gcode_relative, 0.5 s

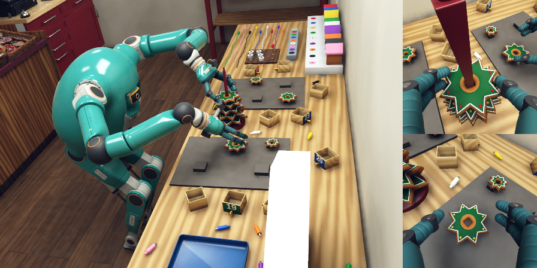R 659 -281 74, 56 48 -68, 71 -69 11, 79, tips 0 -49 145, 12 47 146, -12 48 146. L 603 -101 138, 68 -25 -69, -43 -90 -11, 73, tips 0 48 146, 12 -38 147, -12 -45 147. Base. Camera 920 -1399 866, -27 79 -56, 96 23 -14

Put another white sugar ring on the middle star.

T1 G91 G1 X0.0 Y0.0 Z0.0 A0.0 B0.0 C0.0 S79.3
T2 G91 G1 X-13.8 Y5.3 Z14.2 A0.0 B0.0 C0.0 S85.2
T2 M100 (thumb) 0.0 0.5 0.0
T2 M100 (index) 0.0 -5.7 0.0
T2 M100 (middle) 0.0 -2.0 0.0
